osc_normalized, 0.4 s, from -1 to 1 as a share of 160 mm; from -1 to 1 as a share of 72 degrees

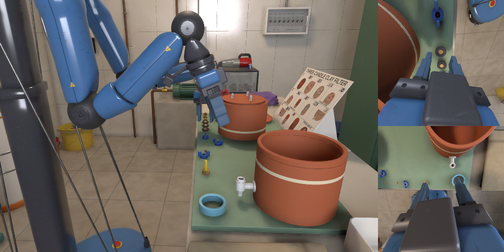R 426 -302 1027, 34 -7 -94, -9 -100 4, 62. L 519 149 874, 0 0 -100, -86 51 0, 44. Base. Camera 216 -897 1223, 20 92 -33, 98 -22 -1

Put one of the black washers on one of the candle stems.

[0.000, 0.000, 0.000, 0.000, 0.000, 0.000, -0.31, 0.001, 0.003, -0.180, 0.000, 0.000, 0.000, 0.07, 0.000, 0.000, 0.000]
